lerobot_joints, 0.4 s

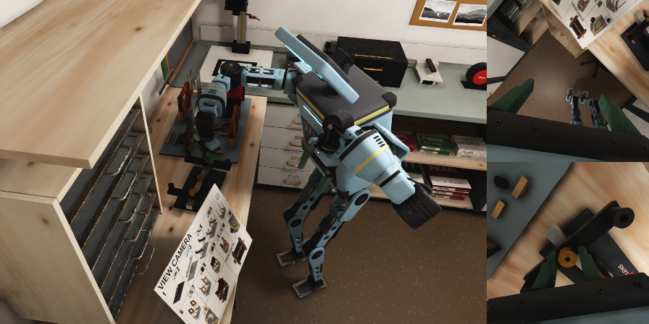R joints 109 34 -99 91 92 -82 -149, 521 -178 98, -1 0 -100, -42 91 0, 35. L joints 144 68 -83 132 115 -105 67, 317 289 353, 26 0 -97, 0 -100 0, 110. Torso joints 477. Base. Camera 852 962 1175, -30 -67 -68, -93 37 3
{"right_j1.pos": 109.5, "right_j2.pos": 34.2, "right_j3.pos": -99.3, "right_j4.pos": 90.7, "right_j5.pos": 92.4, "right_j6.pos": -82.5, "right_j7.pos": -148.6, "right_grip.pos": 31, "left_j1.pos": 143.7, "left_j2.pos": 68.4, "left_j3.pos": -82.6, "left_j4.pos": 132.0, "left_j5.pos": 115.3, "left_j6.pos": -104.5, "left_j7.pos": 67.4, "left_grip.pos": 100, "t1.pos": 477.1, "forward.pos": 0.0, "left.pos": 0.0, "turn_left.pos": 0.0}

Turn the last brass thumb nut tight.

{"right_j1.pos": 109.5, "right_j2.pos": 34.1, "right_j3.pos": -99.3, "right_j4.pos": 90.7, "right_j5.pos": 92.4, "right_j6.pos": -82.5, "right_j7.pos": -148.1, "right_grip.pos": 22, "left_j1.pos": 143.7, "left_j2.pos": 68.4, "left_j3.pos": -82.6, "left_j4.pos": 132.1, "left_j5.pos": 115.3, "left_j6.pos": -104.5, "left_j7.pos": 67.4, "left_grip.pos": 100, "t1.pos": 477.1, "forward.pos": 0.2, "left.pos": 0.0, "turn_left.pos": 0.0}
